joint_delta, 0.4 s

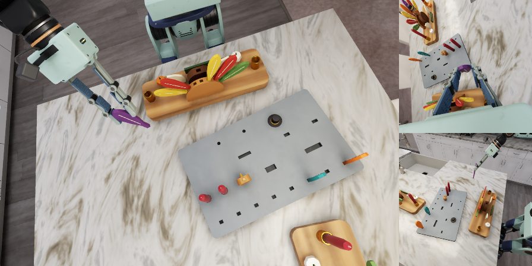R joints 85 54 94 100 -44 54 9, 570 -142 281, 49 28 -83, 12 -96 -25, 33. Torso joints 437. Camera 811 76 700, -33 -11 -94, 16 97 -17

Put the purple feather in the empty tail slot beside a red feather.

R640473595677540442571495
